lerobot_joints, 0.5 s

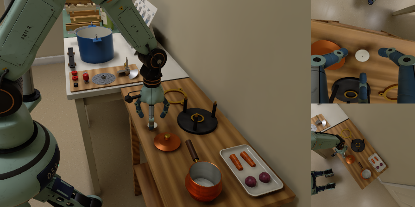R joints -27 23 117 -8 33 -60, 361 198 49, 0 0 -100, -7 100 0, 73, tips 0 -45 146, 39 22 146, -39 22 146. Torso joints 230. Camera 438 -534 626, -7 82 -57, 100 9 1
{"j1.pos": -27.1, "j2.pos": 22.7, "j3.pos": 116.5, "j4.pos": -8.2, "j5.pos": 32.5, "j6.pos": -60.3, "grip.pos": 52, "thumb_x.pos": 0.0, "thumb_y.pos": -44.9, "thumb_z.pos": 146.2, "index_x.pos": 38.7, "index_y.pos": 22.2, "index_z.pos": 146.3, "middle_x.pos": -38.7, "middle_y.pos": 22.2, "middle_z.pos": 146.3, "t1.pos": 230.0}

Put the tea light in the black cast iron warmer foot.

{"j1.pos": -26.9, "j2.pos": 24.6, "j3.pos": 116.6, "j4.pos": -8.9, "j5.pos": 30.4, "j6.pos": -60.1, "grip.pos": 36, "thumb_x.pos": 0.0, "thumb_y.pos": -33.1, "thumb_z.pos": 146.2, "index_x.pos": 29.6, "index_y.pos": 16.8, "index_z.pos": 146.3, "middle_x.pos": -29.6, "middle_y.pos": 16.8, "middle_z.pos": 146.3, "t1.pos": 230.0}
